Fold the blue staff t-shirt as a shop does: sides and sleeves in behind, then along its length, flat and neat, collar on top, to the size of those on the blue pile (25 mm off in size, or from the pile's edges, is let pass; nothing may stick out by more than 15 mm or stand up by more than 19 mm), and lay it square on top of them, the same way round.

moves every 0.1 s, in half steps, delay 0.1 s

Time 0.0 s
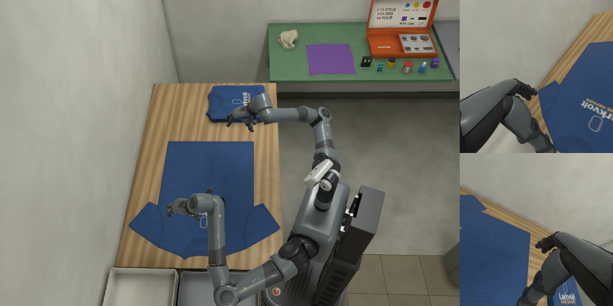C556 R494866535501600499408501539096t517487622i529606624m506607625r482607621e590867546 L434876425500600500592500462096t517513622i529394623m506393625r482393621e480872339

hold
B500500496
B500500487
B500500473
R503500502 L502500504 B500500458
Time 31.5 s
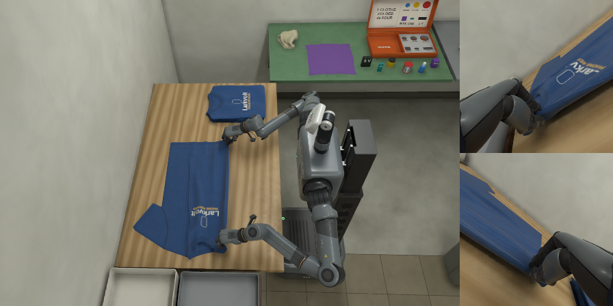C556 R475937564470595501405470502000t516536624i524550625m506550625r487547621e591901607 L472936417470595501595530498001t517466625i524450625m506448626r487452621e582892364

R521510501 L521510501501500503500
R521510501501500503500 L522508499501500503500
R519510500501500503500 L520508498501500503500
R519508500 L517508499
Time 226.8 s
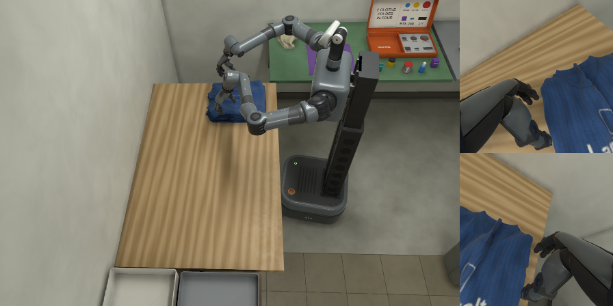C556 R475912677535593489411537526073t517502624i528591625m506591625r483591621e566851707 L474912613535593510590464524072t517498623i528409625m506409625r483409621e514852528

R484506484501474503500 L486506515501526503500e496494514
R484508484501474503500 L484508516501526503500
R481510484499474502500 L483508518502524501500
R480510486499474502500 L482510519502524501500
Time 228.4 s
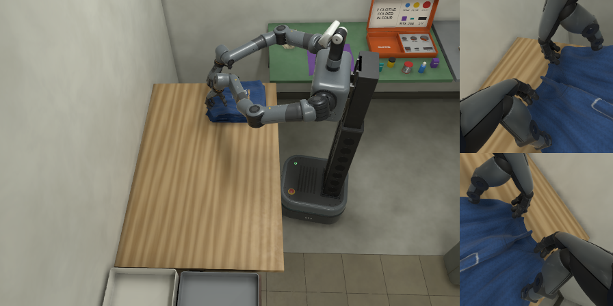C556 R462924666529595512413531463073t517502624i528591625m506591625r483591621e554858695 L461923625528595487586469460072t517498623i528409625m506409625r483409621e513856542

R496528495 L497528505
R498530496 L499530506e502508513
R498528496e495506492 L497528505
R499518497 L498516503
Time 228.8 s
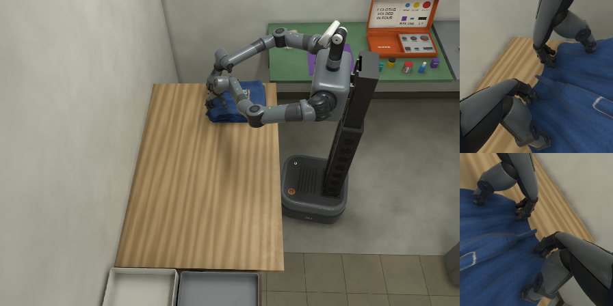C556 R461930665528595513413531461073t517502624i528591625m506591625r483591621e553861693 L460929626528595487586469458072t517498623i528409625m506409625r483409621e514858545

Lm500499500
Li500497500
R500508500499500497500i500502499 L500508500m500498500
hold
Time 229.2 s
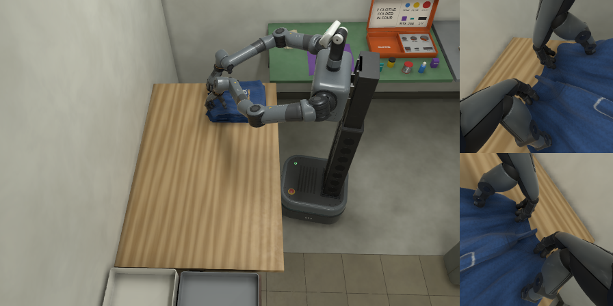C556 R461930665527595513413530461072t517502624i527589625m506591625r483591621e553861693 L460930627527596487586470458071t517498623i527411625m506410624r483409621e514859546

Ri500503499 Li500496499
hold
Ri500503500 Li500496499
Li500495499
Li500496500m500498501
Ri500503500 Li500496500
Ri500504500
Lm500498500
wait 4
Ri500504500
Ri500505500
Li500498500
hold
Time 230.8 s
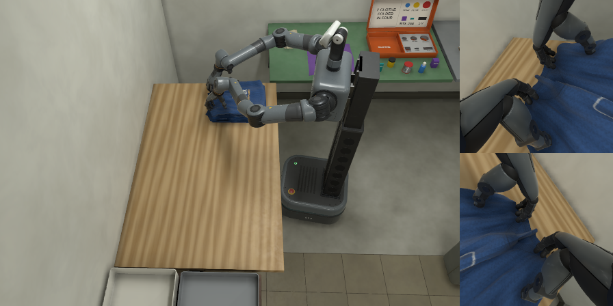C556 R461930665527595512413530461072t517502624i528591625m506592625r483591621e553861693 L460930627527596487586471458073t517498623i528408625m506408625r483409621e514859545

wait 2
L500506500m500499499
R502506501 L501504498
hold
R502504501i500505499 L501502498
L502502497m500500501
R501506503 Li500499501m500501501
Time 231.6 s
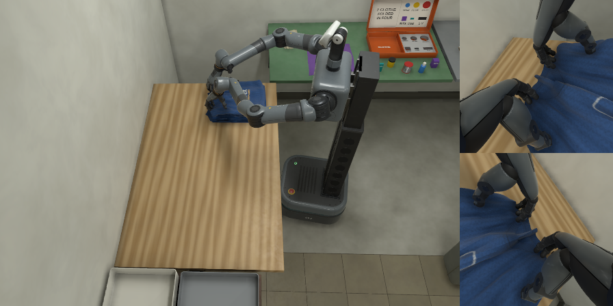C556 R461930665527595512413530461073t517502624i528592625m506592625r483591621e553861693 L460929627527595487586470458074t517498623i528407625m506407624r483409621e514859545

R501504503 L500504496i500500501
R501504505i500503499 L500504493i500501500
L500504493t500498500i500498500r500502500
R500504507i500501500 L498504492t500494501i500501500m500501500r500503500
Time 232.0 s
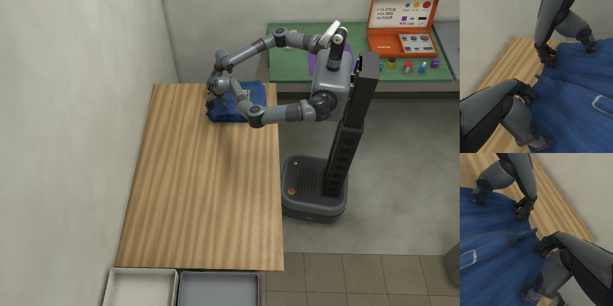C556 R461930666528595512413530460074t517502624i528594624m506592625r483591621e553861693 L461929626527595487586470458074t517498623i528407625m506408625r483409621e514859544

R500504507 L499504490t500489501i500504501m500503500r500503500
R499504509i500499500 L500504488i500504500
R499504509 L500504488t500495500r500501500
R501504510i500498500 L499504490r500502500
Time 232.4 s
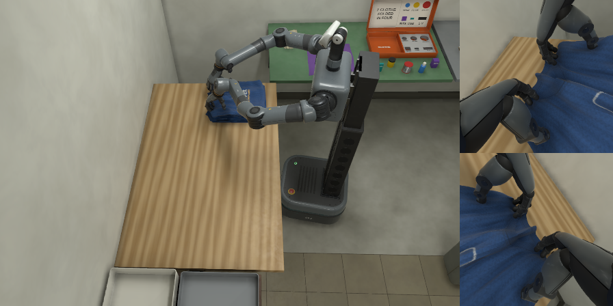C556 R461930667528595512413530460074t517502624i528594624m506592625r483591621e553861693 L460929624527595487586470458062t517488624i528409625m506410625r484412621e514859543

R501504510i500498501 L497504489t500501500i500502500m500502500r500504500
R500504512i500497501 L498502487
R500504512 L499502486t500502500i500501500r500503500
R500504512i500497501 L498502487
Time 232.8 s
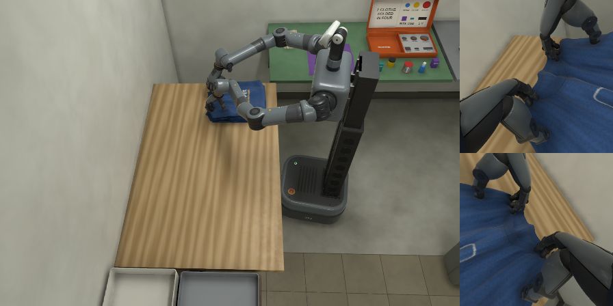C556 R461931668528595512413530460074t517502624i528593625m506592625r483591621e553861693 L460930622527595487586470458061t517489624i528410625m506412625r484415621e514859541

R501504510i500497500 L498502492t500502499
Ri500497500
Lt500502500
Lt500501500m500501500r500501500
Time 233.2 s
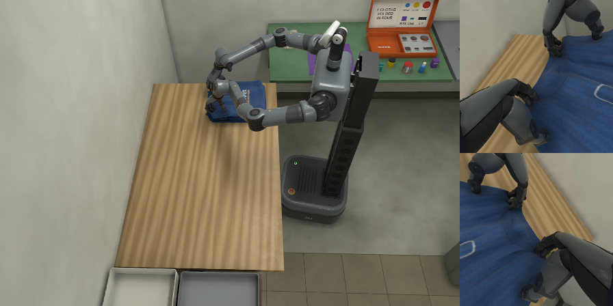C556 R461931669528595512413530460073t517502624i528591625m506592625r483591621e553861694 L460930621527595487586470458063t517491624i527410625m506412625r484416621e514859539

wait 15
R502502501i500498501r500499500
R502494504t500504500i499494500m500495500r501494500 L502494497500502500500t501494500i500504500m500502500
R506486506500498500500i500495500 L501486494501504503500t501484499i499509500m500505500
R506480506499496502500t500504500m500495500r501494500 L501480494501504503500t502474496i499515499m500508499
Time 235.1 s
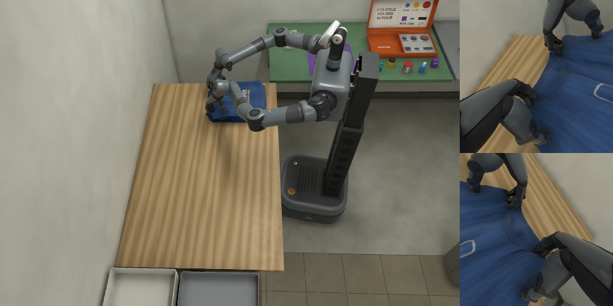C556 R461930670528595512413531461068t517504624i527588625m506589625r484588621e554860694 L460929620527595487585470457059t517489624i527412625m506414625r484417621e514858539

R506476506t500504500i500497500m500496500 L504476493502504504500t502472494i499517498m500510498r500504500
R506472506499498502500t500504500 L502474492502506504500t499505501i500500499m500501500r500502500
R507472504499496502500t500510500i500494500m500497500r500496500 L501478494502508504500i500500501m500503501r500505500
R505474503499494502500t500501500i500499500m500499500r500499500 L500484496504508505500m500502501r500505500
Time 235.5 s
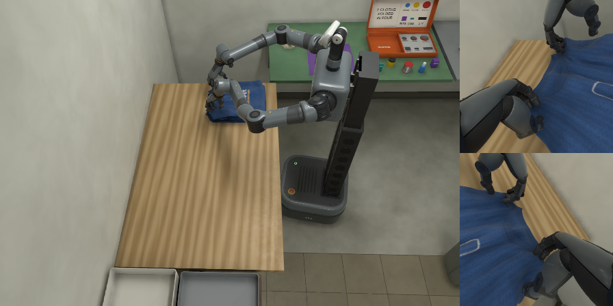C556 R462925671526596512414529458059t517509624i527584625m506585625r484584621e556858697 L460924619523596487584473453031t518470622i526424624m506421624r484419621e513857535

R503476502498492503500t500506500i500496500m500497500r500497500 L501490498504510505500
R503476502497490505500t500497500i500502500m500500499r500502500 L501494498504516505500i500501500
R503476502496486507500t500498500 L500498500504520505500
R503478499494484506500i500502500m500501500 L499500502505518503500e501496491
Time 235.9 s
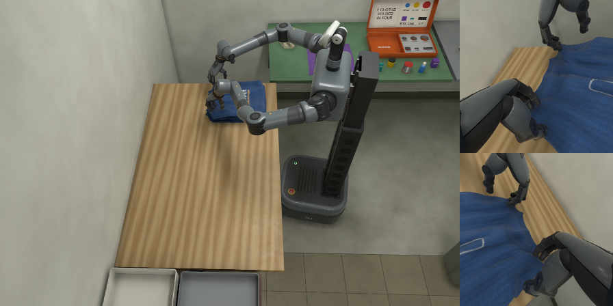C556 R463919672522597512416525452054t517512624i527582625m506583624r484582621e558857699 L460922618518598488580478444041t516482624i526425625m506424625r485424621e514856531

R503488499 L499500502503510502500
L500500500
hold
R500500500500500500500 L500500500t500498500i500502500m500502500r500502500
R500496500499496502500 L496498502502504501500t501496500i500503500m500501500r500503500
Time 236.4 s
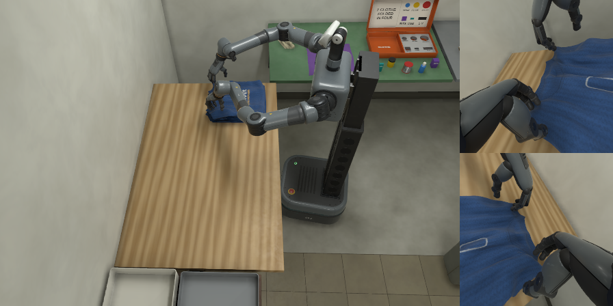C556 R463917671520597511419523447057t517510624i527583625m506584625r484584621e559856701 L460922619516598489577480439041t516482624i526425625m506424625r485424621e514855530

R501494498499494502500 L492498505502508501500t500498500i500502500m500501500r500502500
R503492499498492503500 L490500506503512502500m500501500
R500490500496490502500 L489500507504514505500
R500488500496490502500 L486502508504514505500m500501500
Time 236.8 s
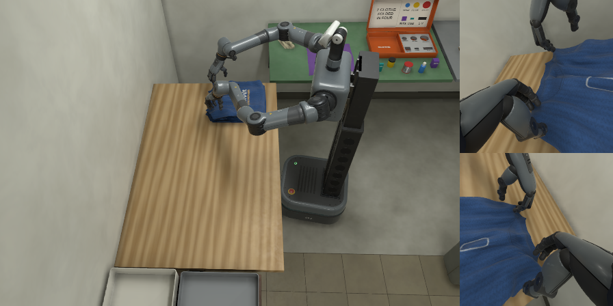C556 R463916671518598511420521443057t517510624i527583625m506584625r484584621e559856701 L459922619515598489573482435037t517479624i526427625m506425624r485426621e514855530

R501488498495488504500 L486502508503516502500
R502488501497488505500 L484502507505518503500
R502486501497488505500 L486502508504518505500
R503486499495486504500 L486504508504518505500
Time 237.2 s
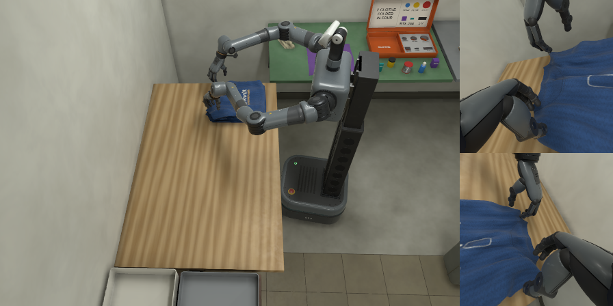C556 R463914671514599510425517436057t517510624i527583625m506584625r484584621e560856702 L455922621511599491565486426036t517480624i526427625m506426624r485426621e514856532

R503486499495486504500 L486504508504520505500
R500486500495486504500 L487506506507520504500
R501486498494486506500 L487506506507520504500
R501486498494486506500 L487508506504520505500
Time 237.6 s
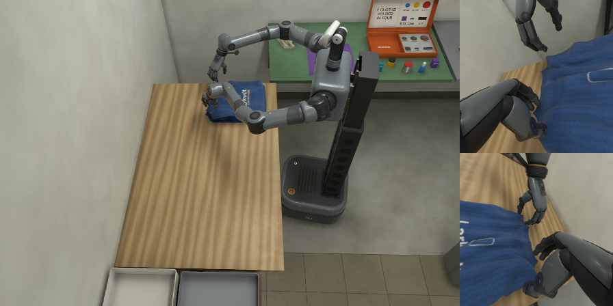C556 R463911671510599508432512428057t517510624i527583625m506584625r484584621e561855702 L452923623506600493554491416036t517480624i526427625m506426624r485426621e514858534

R502486501495486504500 L488506504504520505500
R502486501495486504500 L490508506505518503500
R503486499495486504500 L491510504505516503500
R503488499496486502500 L491514504505512503500
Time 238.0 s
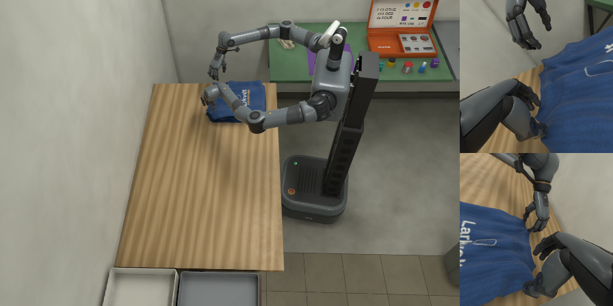C556 R463908671505600504439506421057t517510624i527583625m506584625r484584621e561856703 L449925624502600496541495409036t517480624i526427625m506426624r485426621e514860537

R501488498498488503500 L493518503503510502500
R500490500497490505500 L495522501502508501500
R502490501495490504500 L495522501502508501500
R502490501496490502500 L495520504503508502500
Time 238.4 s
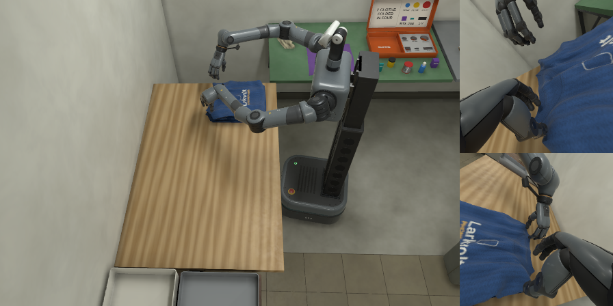C556 R463905671502600502447503415057t517510624i527583625m506584625r484584621e561856702 L447929625501600498534498406036t517480624i526427625m506426624r485426621e515862540

R500492500499492502500 L496518502502506501500
R500496500499496502500 L498512499
hold
L502500501502500501500
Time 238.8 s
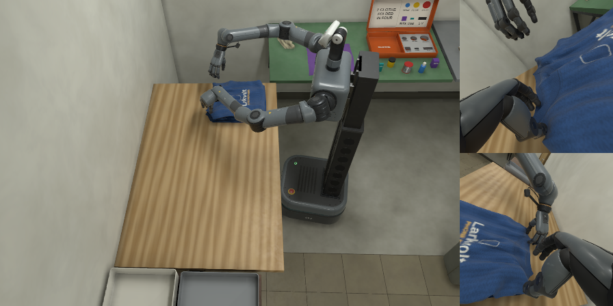C556 R463904671500600500452500412057t517510624i527583625m506584625r484584621e560856702 L447933625500600499530499405036t517480624i526427625m506426624r485426621e515864543

hold
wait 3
L500500500
L500502500
hold
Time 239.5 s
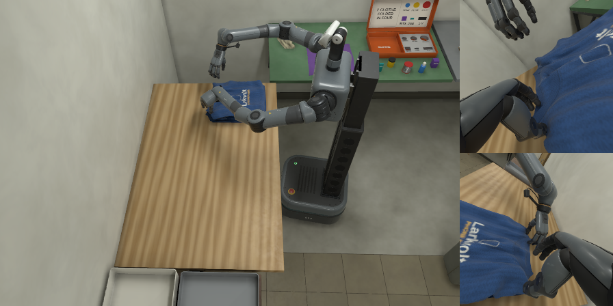C556 R463904671500600500452500412057t517510624i527583625m506584625r484584621e561856702 L447933625500600500530500405036t517480624i526427625m506426624r485426621e515865542

L500502500
hold
hold
L500502500
L500504500
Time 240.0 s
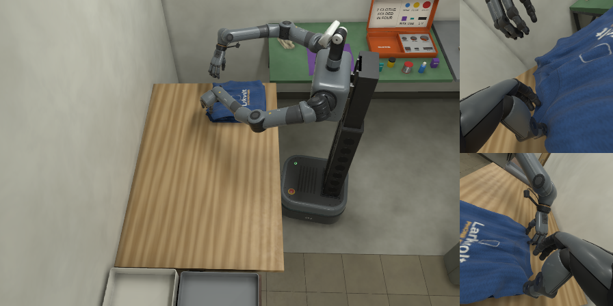C556 R463904671500600500452500412057t517510624i527583625m506584625r484584621e561856702 L447934625500600500530500405036t517480624i526427625m506426624r485426621e515865543

hold
hold
L500504500492500498500t500494500i499506500m500505500r500505500
L502506501487500495500
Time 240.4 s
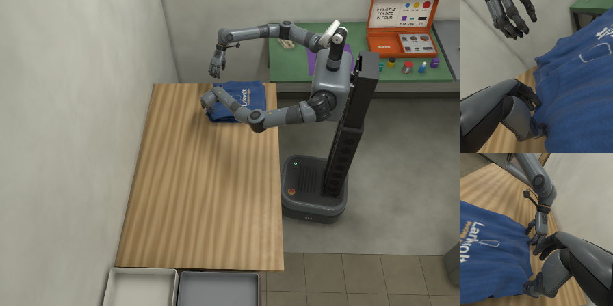C556 R464904671500600500452500412057t517510624i527583625m506584625r484584621e561856702 L447934625500600500530500405036t517479624i526427625m506426624r485426621e515865543

R500500500 L502506501489500496500m500505500r500505500
Lt500495500i500502499m500505500r500505500
Lt500496500m500505500r500505500
L501508494t500496500m500505500r500505500
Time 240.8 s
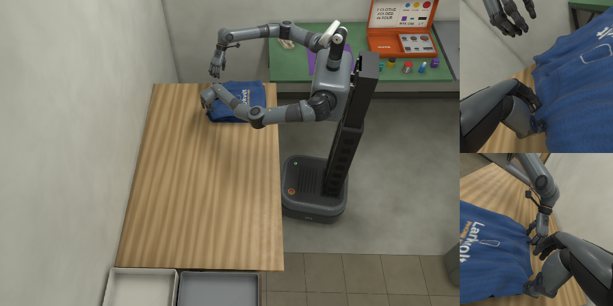C556 R464904671500600500452500412057t517510624i527583625m506584625r484584621e561856702 L447934626502600494530494405024t517473624i526430625m506433625r486433621e515864547

Lt500495500m500505500r500505500
Lt500495500i500499500m500505500r500505500e498494499
Lt500495500m500505500r500505500
Lt500495500m500505500r500505500
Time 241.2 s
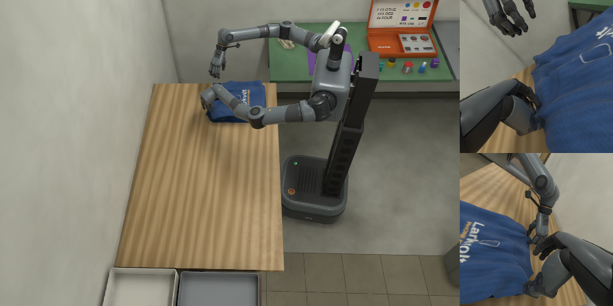C556 R464904671500600500452500412057t517510624i527583625m506584625r484584621e561856702 L447934626502600494530494405017t517468624i526430624m506438625r486439621e515863547

L502506497500500500500t500495500m500506500r500505500
Lt500494500m500506500r500505500
Lt500494499m500506499r500505500
Lt500494499m500507499r500505500
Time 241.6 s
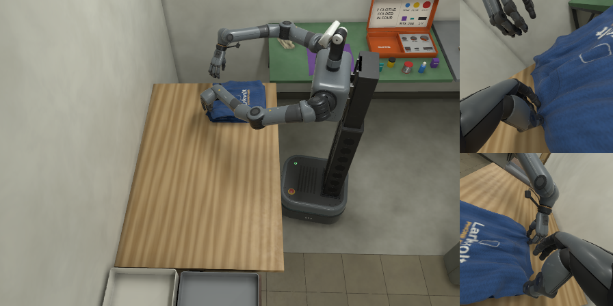C556 R464904671500600500452500412057t517510624i527583625m506584625r484584621e561856702 L447934625502600495530495405009t517462624i526429624m506444625r487445621e515863546

Lt500494499i500499500m500506499r500506500
Lt500495500m500506500
Lm500502499r500501500
Lt502487495i500505499m500506497r499494500
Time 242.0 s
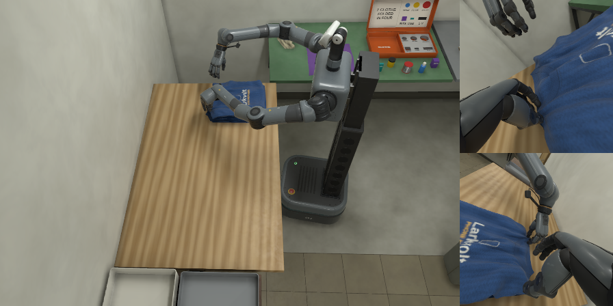C556 R464904671500600500452500412057t517510624i527583625m506584625r484584621e561856702 L447933626502600495530495405006t516461625i526429624m506447626r487451621e515863546

L502506497500502500500t503476490i499512498m500510495r499494500
Lt504469485i499516496m500513494
L501506498
hold
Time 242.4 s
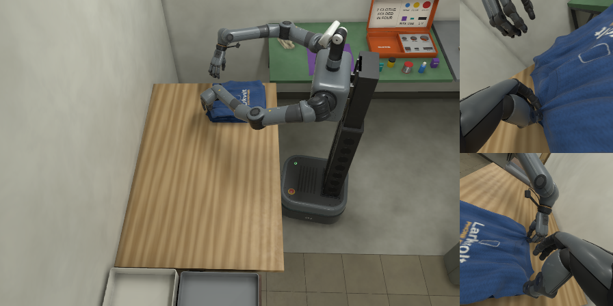C556 R464904671500600500452500412057t517510624i527583625m506584625r484584621e561856702 L447934625501600495529495404000t518455623i525439622m506446626r487446621e515863545

Lr500501500
hold
L501504498
L504496498500498500500
L507486497
L508476495503498499500
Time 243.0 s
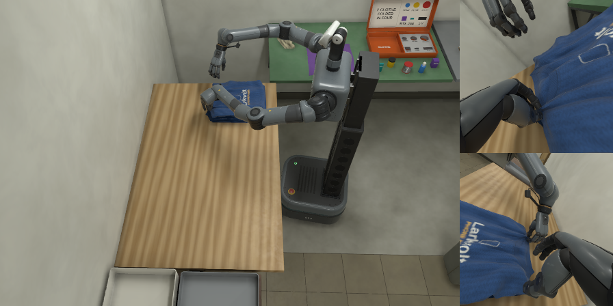C556 R464904671500600500452500412057t517510624i527583625m506584625r484584621e561856702 L447933625501600495530495405000t518455623i525439622m506445627r487446621e515863545

L509468496503496499500
L512464496502496501500
L512462496502496501500
L512460496503496499500
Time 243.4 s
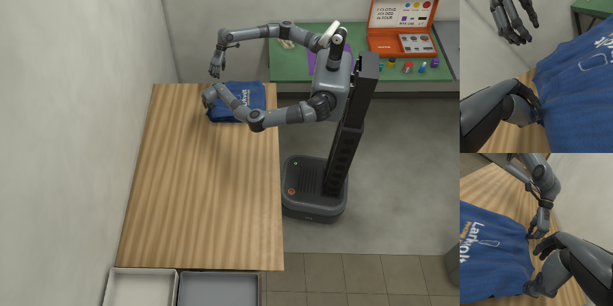C556 R464904671500600500452500412057t517510624i527583625m506584625r484584621e561856702 L449927625501600497532496405000t518454623i525439622m506445627r487446621e514860539

L511460497503496499500
L509464496502498501500
L509466496502498501500
L509470496502498501500
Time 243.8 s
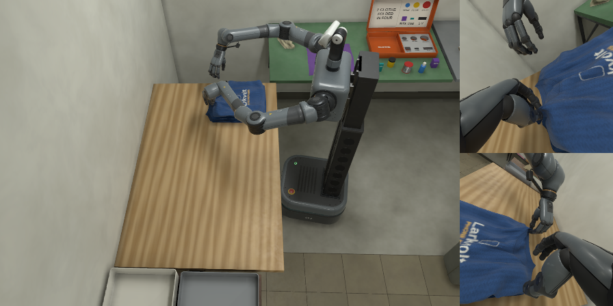C556 R464904671500600500452500412057t517510624i527583625m506584625r484584621e561856702 L451919624501600498535498406000t518454623i525438622m506445627r487446621e514857533

L507476497502498501500
L504488498e501488491
hold
hold
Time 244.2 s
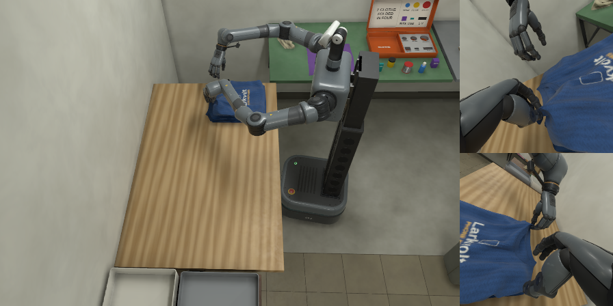C556 R464904671500600500452500412057t517510624i527583625m506584625r484584621e561856702 L453914623500600500536500407000t518454623i525438622m506445627r487446621e514855530

hold
hold
hold
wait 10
L508488498500498500500
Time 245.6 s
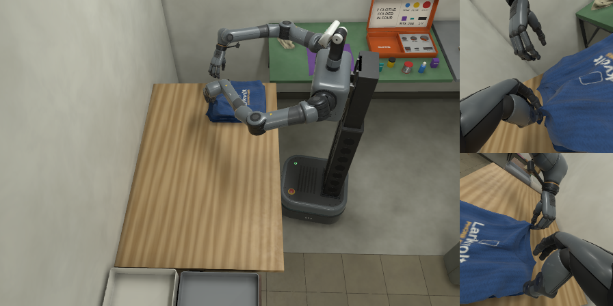C556 R464904671500600500452500412057t517510624i527583625m506584625r484584621e561855702 L453914623500600500536500407000t518454623i525438622m506445627r487446621e514854530

L516476493
L521466489
L523464488
L526462488
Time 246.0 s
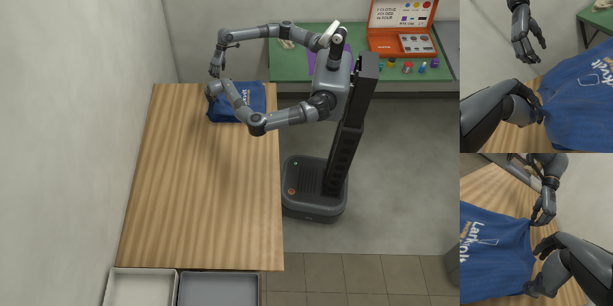C556 R464904671500600500452500412057t517510624i527583625m506584625r484584621e561855702 L456910622500600500537500407000t518454623i525438622m506445627r487446621e514852526

L527460486500498500500
L530458485
L533458485
L535458481501498498500
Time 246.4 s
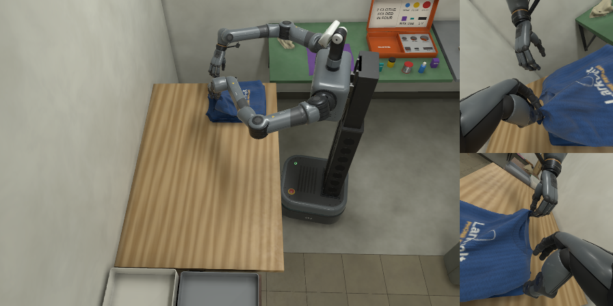C556 R463904671500600500452500412057t517510624i527583625m506584625r484584621e561855702 L461901619499600500538500407000t518454623i525438622m506445627r487446621e515849520

L536460479
L537462478498498499500e511472467
L537462478
L539464477498498499500
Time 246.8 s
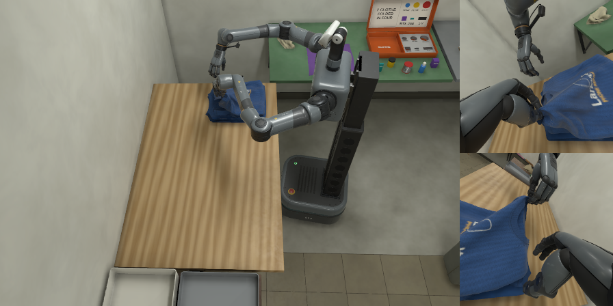C556 R464904671500600500452500412057t517510624i527583625m506584625r484584621e561856702 L469892615500600500539500408000t518454623i525438622m506445627r487446621e518844512

L540468475
L540470473498496499500
L537470469497496498500
L537472466
